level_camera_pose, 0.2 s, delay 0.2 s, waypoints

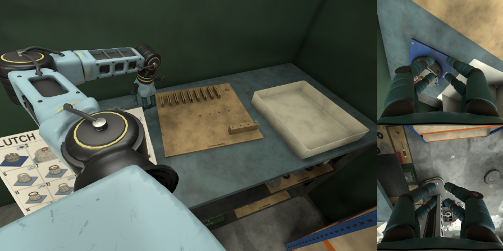R 461 365 -100, 0 100 0, 25 0 -97, 15, tips 19 -16 131, 19 15 131, -19 16 131, -19 -16 131. L -190 496 549, -26 96 5, 63 21 -75, 21, tips 19 19 131, 19 -19 131, -19 -18 131, -19 18 131. Base. Head 58 49. Camera 638, 0 75 66, 100 0 0
R615591225500600500525500403015t500500500i500500500m500500500r500500500 L452624387474596505563521425021t500500500i500500500m500500500r500500500 B500500500 E500500

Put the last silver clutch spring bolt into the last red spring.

L488626392489599511599511501021m500501500 E499500
